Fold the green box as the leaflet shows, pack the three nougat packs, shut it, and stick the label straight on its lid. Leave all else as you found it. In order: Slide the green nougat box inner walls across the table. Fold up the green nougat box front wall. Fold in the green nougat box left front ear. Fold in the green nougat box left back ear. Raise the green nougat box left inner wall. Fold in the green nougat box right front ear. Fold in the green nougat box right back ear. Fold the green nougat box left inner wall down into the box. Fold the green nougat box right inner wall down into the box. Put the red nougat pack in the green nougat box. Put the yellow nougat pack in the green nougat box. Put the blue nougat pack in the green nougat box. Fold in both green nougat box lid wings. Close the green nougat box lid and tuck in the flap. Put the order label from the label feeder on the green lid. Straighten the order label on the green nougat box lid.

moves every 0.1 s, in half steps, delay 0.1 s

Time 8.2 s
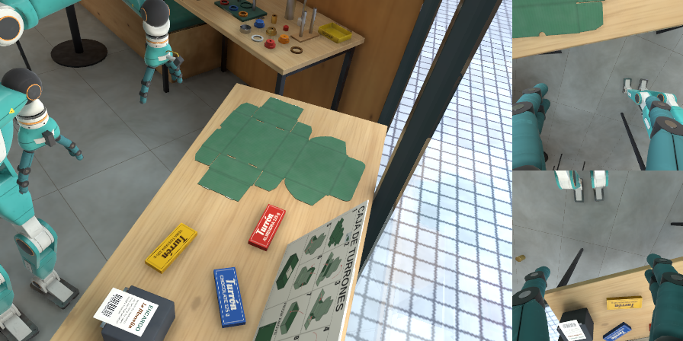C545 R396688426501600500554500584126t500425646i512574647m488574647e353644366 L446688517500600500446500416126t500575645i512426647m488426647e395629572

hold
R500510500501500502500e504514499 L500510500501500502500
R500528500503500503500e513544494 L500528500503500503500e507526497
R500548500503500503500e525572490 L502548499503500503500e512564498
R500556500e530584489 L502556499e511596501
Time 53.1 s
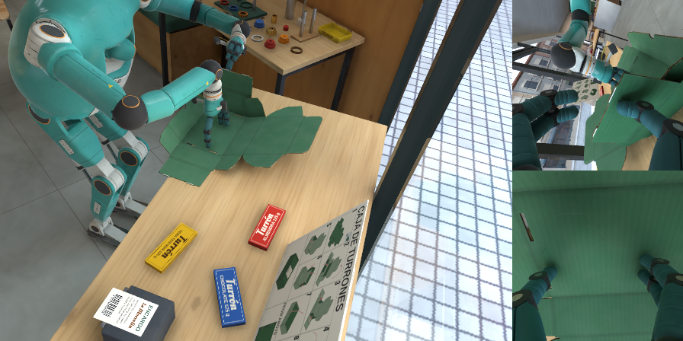C545 R489735529512599497535498594111t500435645i512564646m488563646e434678473 L492699572481512403484597516045t500531629i512469631m488469631e455703684

L491494463492506486500t500501501
L501502494499500498500
L513510536506494513500
L523516564513490526500
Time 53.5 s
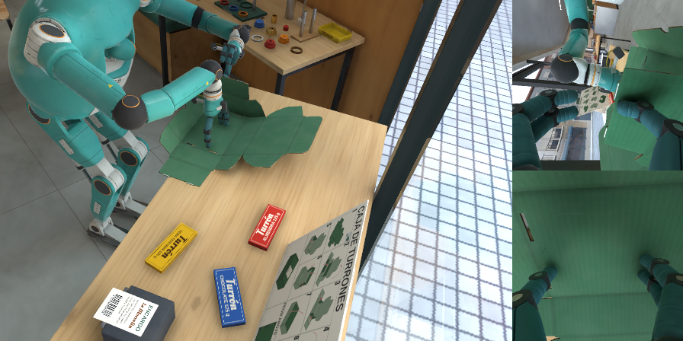C545 R489735528512599497535498594111t500435645i512564646m488563646e434678473 L489698564477509403495599510046t500532629i512469631m488469631e458706678

L527522576517488530500e475458556
L525528572517488530500
L523538566517486530500
L521544565515486529500
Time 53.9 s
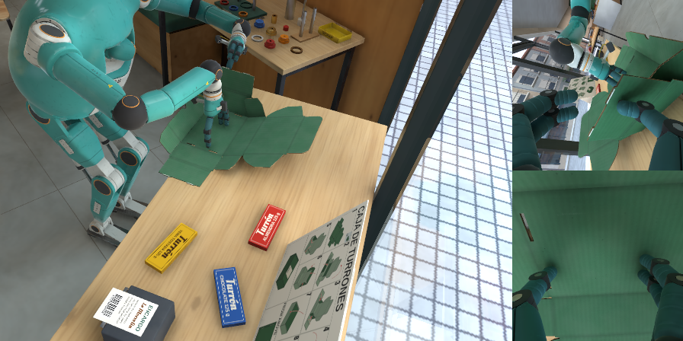C545 R489735529512599497535498594111t500435645i512564646m488563646e434678473 L494702579483516403474594520046t500532629i512469631m488469631e453699689

Rt500506502 L523538566516488526500
L524522568512490521500
L525496570508492517500e479482522
L523480564506494511500e481492515
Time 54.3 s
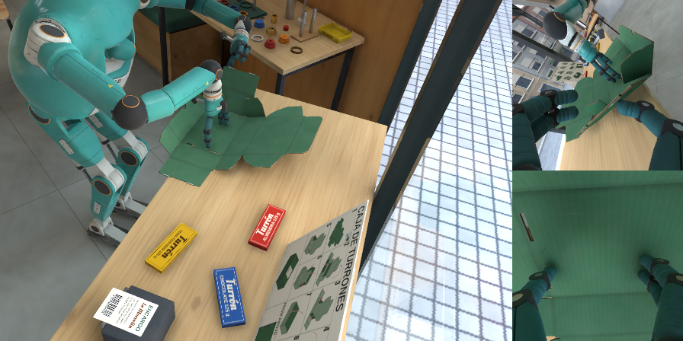C545 R489735529512599497535499594111t500435646i512564646m488563646e434678473 L499709594489524404454585526046t500532630i512469631m488469631e447693696

L514484537
hold
hold
hold
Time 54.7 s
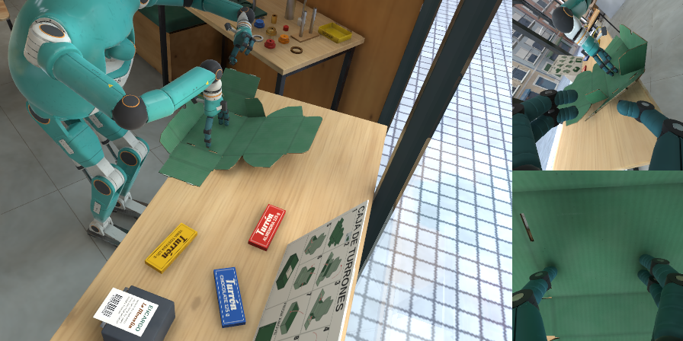C545 R489735529511599497535499594111t500435646i512563646m488563646e434678473 L502706602490526404450582528046t500532630i512469631m488469631e445692698

hold
R493490498t500508500i500490501m500494500 L496472495520510489500t500502502i500496504m500496504
R493454498t500513500i500486500m500487500 L491444489541522477500t500506509i500488515m500488515
R495422497500502500500m500487500 L487438474549526471500t500520515i500482514m500482514
R488418492503506500500i500490499m500487500 L486454463549526471500t500523513i500480510m500480510
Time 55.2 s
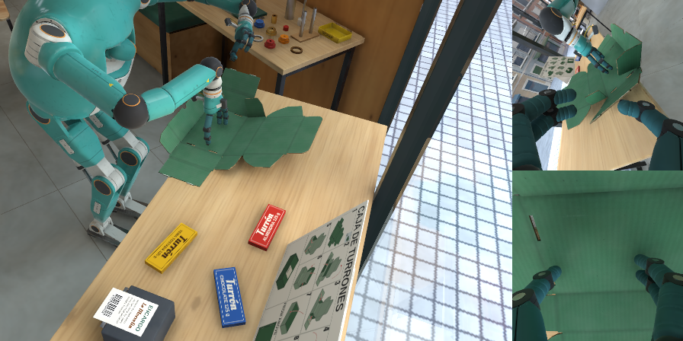C545 R488731528510599496535500594096t500443646i512555647m488558646e435676473 L501701601486541410459581543053t500534632i512464637m488464637e450682698

R479434483508512501500t500503500i500488494m500487495 L487470452547524472500t500524507i500481503m500481503
R473454476514518499500t500504500i500488491m500487492 L488484440543522473500i500486501m500486501e570476441
R464470468519524498500t500507499i500486485m500486485 L488490428543522473500t500508500e580494420
R456480461523530497500t500509495i500496493m500494492 L489492422544522475500
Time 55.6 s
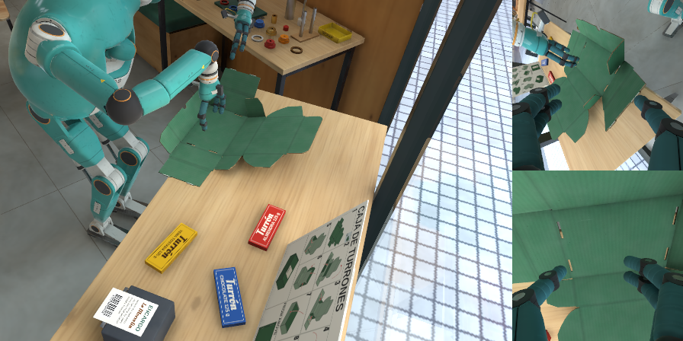C545 R484716525511599502542494590074t500449646i512540642m488541642e431670467 L498695593483572433486566574104t500562646i512440647m488440647e464670689

R452488456526534497500t500509492i500496493m500496493 L486498416546524474500
R451494455529534497500t500509489i500498497m500498497e415504432 L486510409549526471500i500499500m500499500
R449496456529534497500t500510489i500499499m500500499e406498434 L485524404546524471500
R448496455529534497500t500513496i500495498m500494498 L482540404540520473500
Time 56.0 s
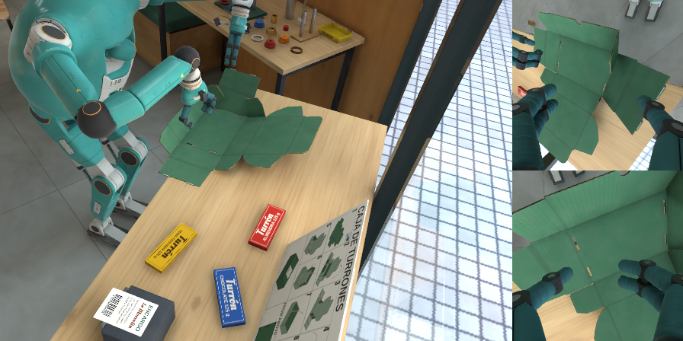C545 R474713517516597517562477575055t500461638i512532632m488532632e416671453 L497696576491593464512537592110t500564646i512437647m488437647e482668664

R448496455529534497500t500498501i500499499m500499499 L483554409535518477500
R448494455527534496500t500499498 L484558410535518480500
R446504459526532497500t500501498i500498499m500498499 L488572425527516483500
R444518463524530498500t500509497i500493498m500493498 L495584443518510488500
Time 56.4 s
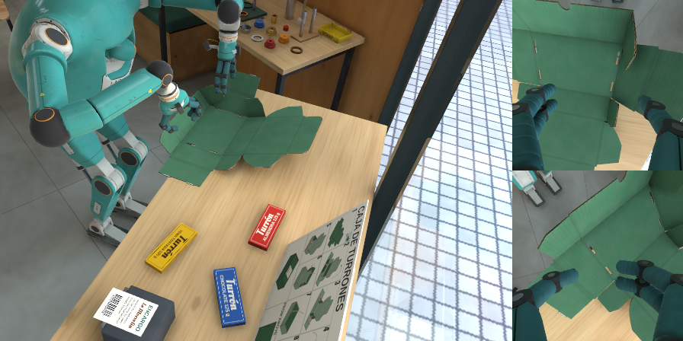C545 R463711507525592531577462550047t500466634i512530630m488530631e392669441 L494706557504600492530506595111t500564646i512437647m488437647e489667633

R446536474520524499500t500501498i500501500m500501500 L500594462508504494500
R450550486514516499500t500498498 L501596473
R458562498509510498500 L503588485
R469568509 L504572492
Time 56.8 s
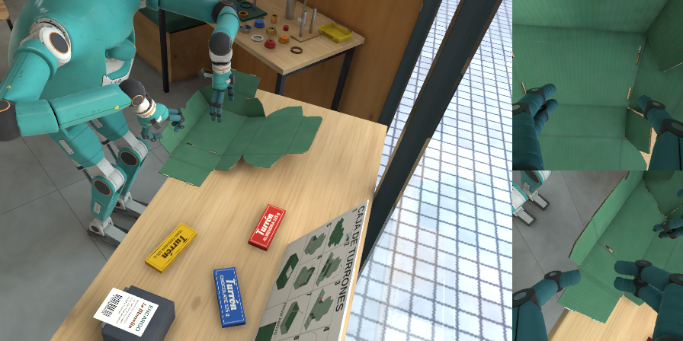C545 R452718502533586539584454530042t500470630i512529630m488529630e371663437 L494725548510599500535496594111t500564646i512437647m488437647e488675621

R482562522 L502554496
R495550532 L499538498
R509534537 L500526500
R521516542 L500526503
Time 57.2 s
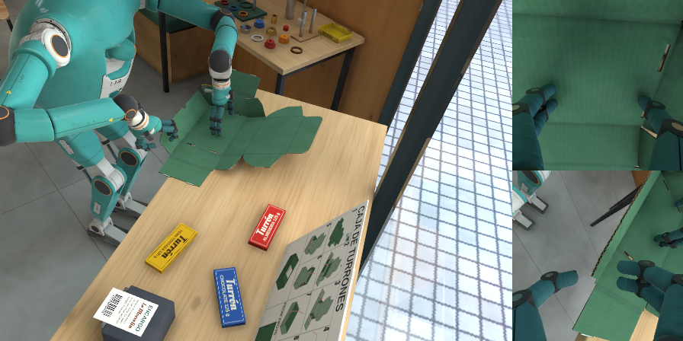C545 R448731506534585540584453527046t500468630i512531630m488531630e369669438 L494737546510600499535497594110t500564646i512437646m488437647e486681621

R524504532 L500528503
hold
L500528503
R502500499
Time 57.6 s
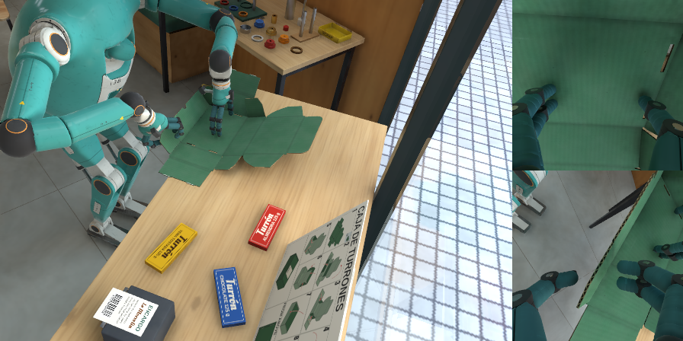C545 R451733512534585540584454527046t500468630i512531630m488531630e376677439 L494737546510600498535499594111t500565645i512437646m488437647e486681621

L500528503504500499500
R513492497500498500500 Li500499501
R529478492499494498500
R545468492496484498500 Li500499502
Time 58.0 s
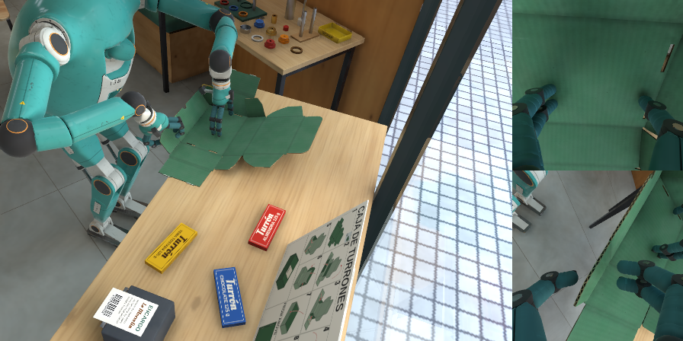C545 R452732512534585540584454528046t500468630i512531630m488531630e377677439 L494737546510600498535499594111t500565645i512437646m488437647e486682621

R552462497493470495500
R551462513491458492500
R547466529490450488500 Lt500498500
R534474545490444485500 Li500498501
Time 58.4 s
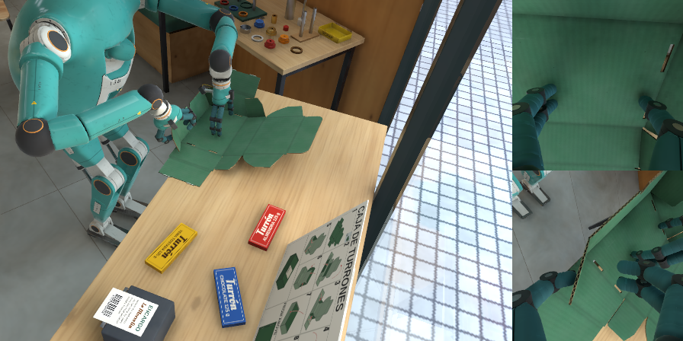C545 R462724513527586543572452550047t500466630i512531630m488531630e386677441 L494737546509600497535499594111t500565645i512437647m488437647e486682622

R521482555489442483500t500502499e563508524
R509492562489442480500e558508525 Lt500498501
R499502565489444480500
R486514563488450482500
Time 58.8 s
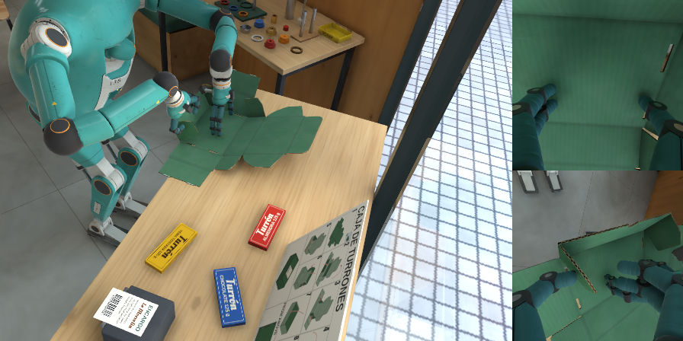C545 R465721526520587546537450578047t500467629i512531630m488531630e400680446 L494737546509600497535499594111t500565645i512437647m488437647e486681622

R482522558489460483500 Li500498500
R482524545491472489500t500502500 Lt500498501
R487520528495484494500
R502502496501504502500
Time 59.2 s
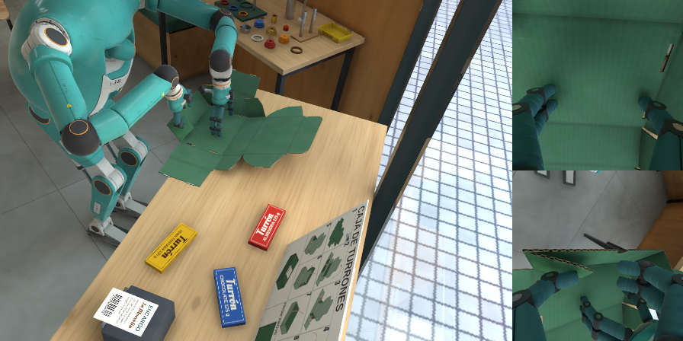C545 R461724537517588544509454588045t500468629i512531630m488531630e408684451 L494737546509600497535499594111t500565645i512437647m488437647e486682622

R520480458509526511500
R527474432512542518500
R524482424513552520500t500499500
R511494424513558520500 Lt500498501
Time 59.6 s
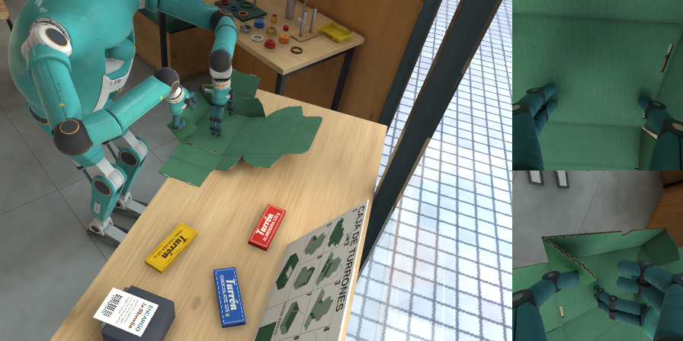C545 R464721528519587545531451581044t500469629i512531630m488531630e404682448 L494737546510600498535499594111t500565645i512437647m488437647e486682622

R500500423511558520500 Li500498500
R498504417503536510500
R501504409492504493500
R514512409481480477500
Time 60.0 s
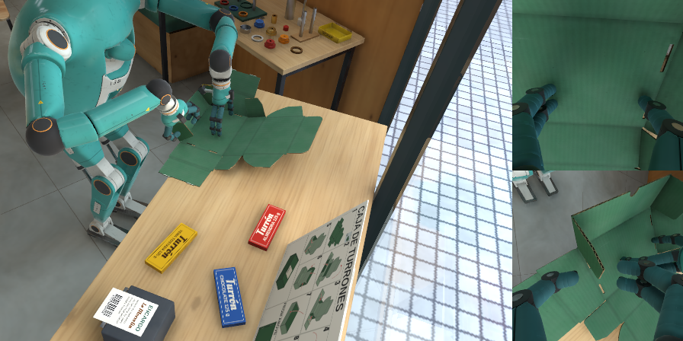C545 R465721511525587543559451564045t500469629i512531630m488531630e392677442 L494737546510600498535499594111t500565646i512437646m488437647e486682621

R531526414474466467500
R552536427470462465500e492502499
R572538442471464467500
R587538458473466470500
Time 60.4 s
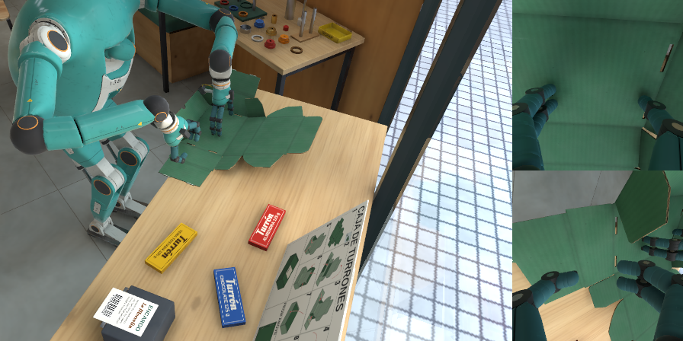C545 R473726493536587533530455584045t500469629i512531630m488531630e384675440 L494737546510599498535499594111t500565646i512437646m488437647e486681621

R595540468476470473500
R600540471477472475500
R601538473477474475500
R576530480484480480500
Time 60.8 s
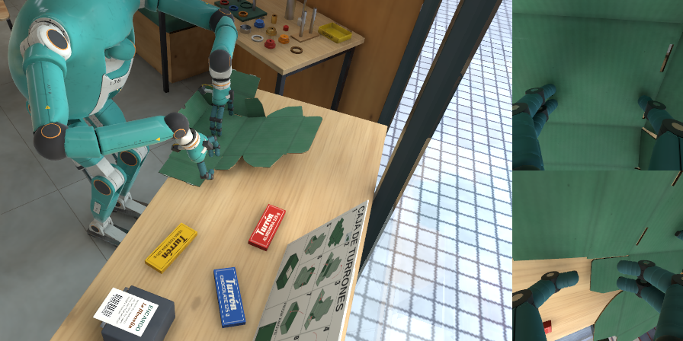C545 R493734486546584528502468595045t500469629i512531630m488531630e394682444 L494737546510600498535499594111t500565646i512437646m488437647e486681621

R537514491
hold
hold
Li500498501
